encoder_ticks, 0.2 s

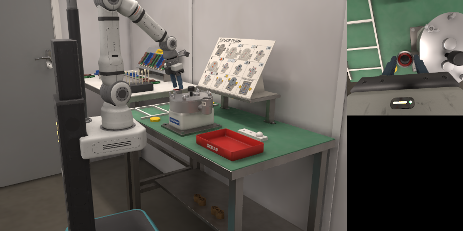R joints -15 -7 136 -3 37 9, 406 86 191, 24 4 -97, 14 -99 0, 46. Torso joints 420. Base. Camera -307 -1525 529, 38 89 -27, 92 -40 -2
1879,1972,3592,2019,2470,2147,46,420,0,0,2048

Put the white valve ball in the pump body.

1933,1975,3555,2041,2503,2078,43,420,0,0,2048
